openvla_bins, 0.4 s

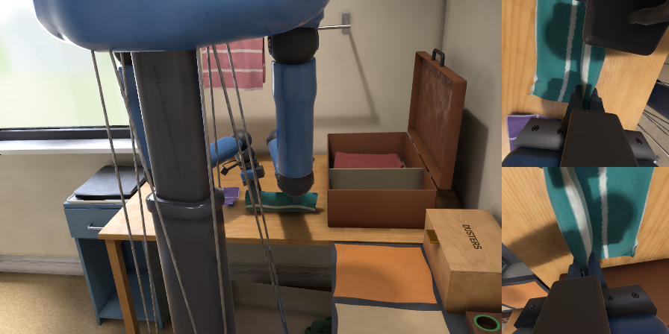R 163 109 1526, 33 89 32, 16 -39 91, 15. L 26 109 1550, 27 90 34, -16 39 -91, 16. Base. Camera 1516, -8 -92 -38

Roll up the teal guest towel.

126 151 114 128 128 128 38 126 151 115 128 128 128 40 128 128 128
